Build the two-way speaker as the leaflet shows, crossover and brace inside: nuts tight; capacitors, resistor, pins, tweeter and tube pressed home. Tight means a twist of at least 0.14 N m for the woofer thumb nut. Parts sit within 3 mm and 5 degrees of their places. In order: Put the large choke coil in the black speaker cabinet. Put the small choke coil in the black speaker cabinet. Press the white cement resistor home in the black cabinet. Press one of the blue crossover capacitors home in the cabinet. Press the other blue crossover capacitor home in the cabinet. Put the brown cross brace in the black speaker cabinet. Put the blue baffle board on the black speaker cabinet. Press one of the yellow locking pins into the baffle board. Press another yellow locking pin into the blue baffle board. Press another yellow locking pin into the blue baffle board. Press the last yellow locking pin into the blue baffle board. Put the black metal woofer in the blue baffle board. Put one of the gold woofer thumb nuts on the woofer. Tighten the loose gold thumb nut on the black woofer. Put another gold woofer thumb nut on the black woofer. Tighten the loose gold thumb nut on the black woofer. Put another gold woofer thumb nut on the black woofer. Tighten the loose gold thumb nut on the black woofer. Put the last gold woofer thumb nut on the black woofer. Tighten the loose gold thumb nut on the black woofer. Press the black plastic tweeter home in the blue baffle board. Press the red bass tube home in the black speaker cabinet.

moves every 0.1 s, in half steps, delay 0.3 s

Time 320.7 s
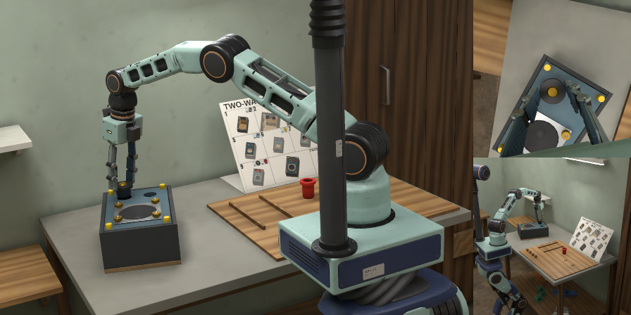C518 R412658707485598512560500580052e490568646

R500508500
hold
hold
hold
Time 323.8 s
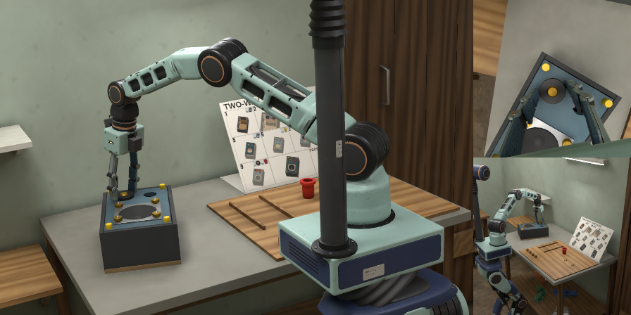C518 R412663707485598512560500580060e489569646

R604484534498520498503
R615498541498522498500
R616506536497522496500
R618510538497522496500
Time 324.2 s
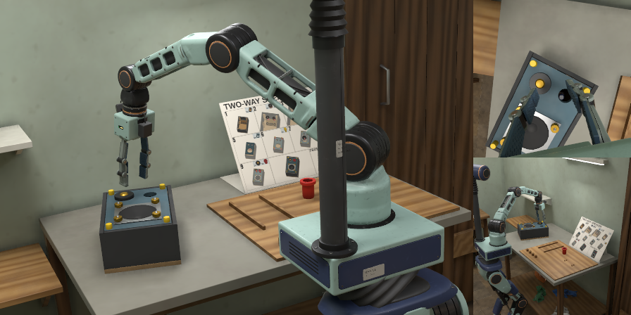C518 R423655711486598512565500576060e495561645

R614512539497520496500
R618512538497520496500
R616512536498522498500
R618512538498522498500e532486512
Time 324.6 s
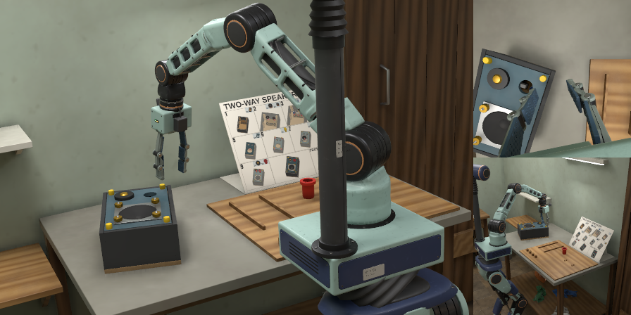C518 R448656719489599513577500564063e506551646

R616512538497522496503
R612512537497520496500
R618512538498522498500
R616512538498522498500
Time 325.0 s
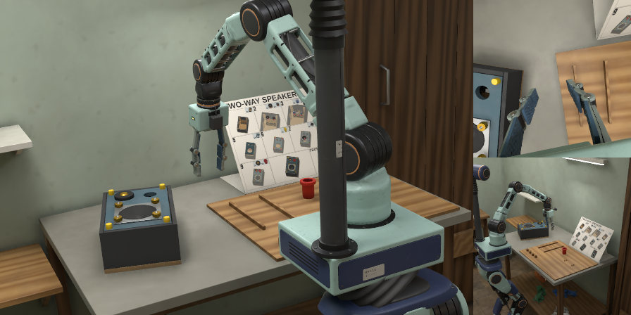C518 R474658727492599513586500551063e514547649

R616512538498522498500
R614514539496520499500
R616514538496520499500
R614518537498522498500
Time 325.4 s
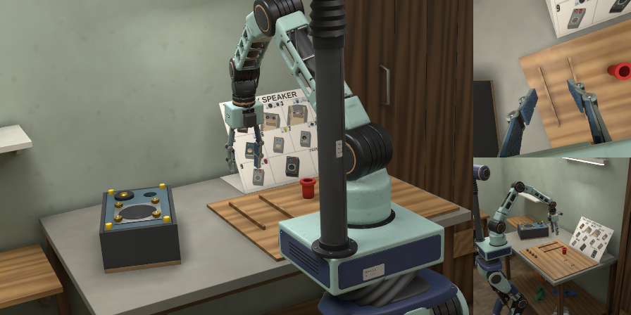C518 R499661735496599512593500536066e522546653

R608520536500520498500
R595526531500518498500
R572528524498514498500
R544526514
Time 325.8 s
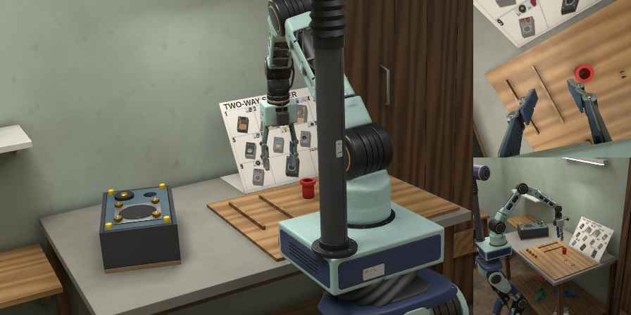C518 R524664743498599510598500521066e529548661

R521522507500504500500
R506514501
hold
hold
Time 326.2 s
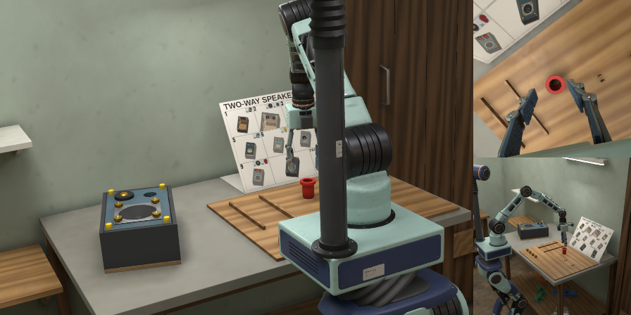C518 R541670749500600508599499511066e535552668

hold
R500514500
R500528500
R500534500
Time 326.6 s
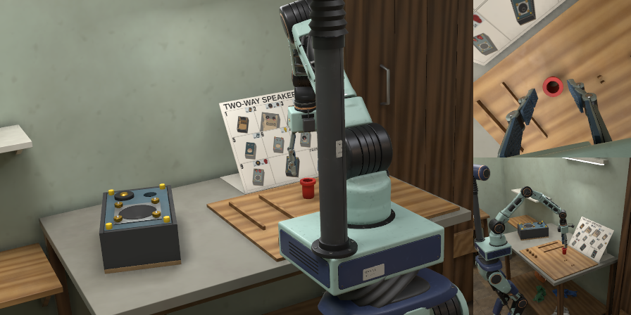C518 R541671749500600509599500510066e535553669

R500526500
R500514500
hold
hold
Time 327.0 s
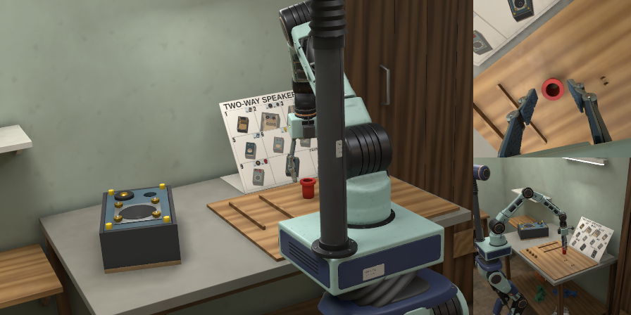C518 R541677749500600509599499510066e535556671

R500500500502500500468
hold
R500500500500500500500
hold
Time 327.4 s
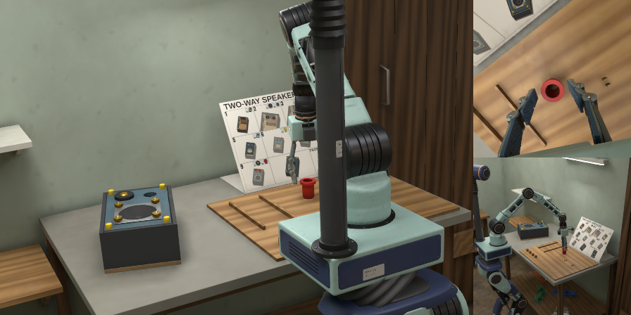C518 R541678749500600509599499510066e535556672

hold
hold
hold
hold
